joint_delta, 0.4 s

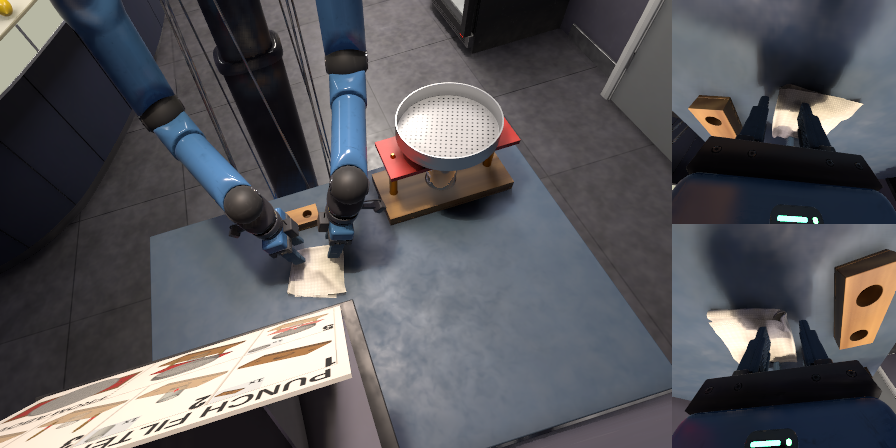R joints -25 -7 96 14 -81 -58, 371 -23 37, 4 27 -96, -99 15 0, 42. L joints -16 -4 94 16 -87 -83, 384 62 38, -4 -28 -96, 99 -15 1, 42. Torso joints 813. Base. Camera 872 53 886, -54 3 -84, 27 95 -13

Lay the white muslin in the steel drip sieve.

R506509444512548475460 L503508445508547486460 B500500500
